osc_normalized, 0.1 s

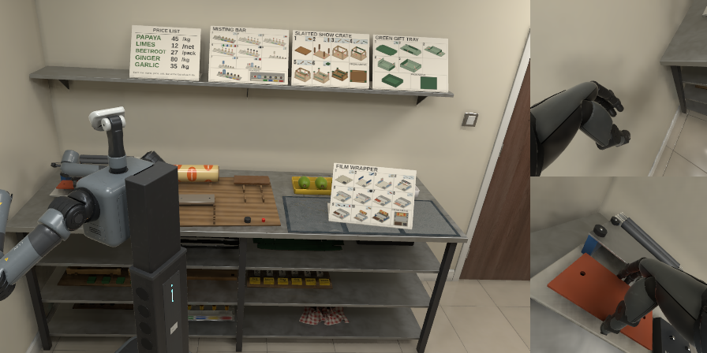R 714 -352 58, 0 1 -100, 50 -87 0, 84, tips 16 -4 124, 28 96 125, 6 97 125, -17 97 122. L 487 298 195, -1 0 -100, -100 1 1, 38, tips 16 -20 123, 26 -74 125, 6 -74 125, -13 -40 67. Base. Camera -1033 1041 1131, 38 -82 -43, -89 -45 6

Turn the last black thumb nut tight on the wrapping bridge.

[0.000, 0.000, 0.000, 0.000, 0.000, 0.000, -0.45, 0.000, 0.000, 0.000, 0.000, 0.000, 0.000, 0.000, 0.000, 0.000, 0.000, 0.000, 0.000, 0.000, 0.000, 0.000, 0.000, 0.000, 0.000, 0.22, 0.000, 0.000, 0.000, 0.000, 0.000, 0.000, 0.000, 0.000, 0.000, 0.000, 0.000, 0.000, 0.000, 0.000, 0.000]
